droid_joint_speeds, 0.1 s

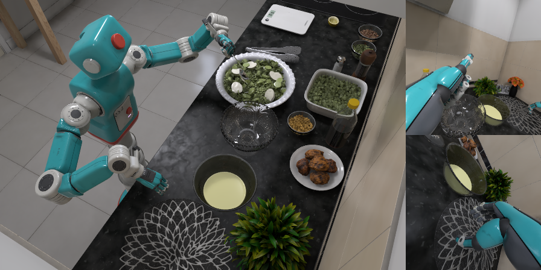R joints 69 70 -49 123 -109 78 -146, 346 -188 1036, 0 0 -100, 97 26 0, 41, tips 10 6 82, 14 56 82, 3 56 82, -8 56 81, -18 58 72. L joints 55 57 1 95 111 -68 38, 363 203 1227, 8 -95 -29, -95 1 -31, 0, tips 43 -63 52, 15 -31 37, 3 -30 36, -8 -28 32, -19 -29 31. Torso joints 382. Camera 719 -502 1936, -31 49 -82, 88 48 -4

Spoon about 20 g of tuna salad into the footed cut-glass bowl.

[0.00, 0.00, 0.00, 0.00, 0.00, 0.00, 0.00, 0.35, 0.000, 0.000, 0.000, 0.000, 0.000, 0.000, 0.000, 0.000, 0.000, 0.000, 0.000, 0.000, 0.000, 0.000, 0.000, 0.20, -0.12, 0.01, -0.72, 0.18, -0.20, -0.17, 1.00, 0.000, 0.000, 0.000, 0.000, 0.000, 0.000, 0.000, 0.000, 0.000, 0.000, 0.000, 0.000, 0.000, 0.000, 0.000, 0.000]
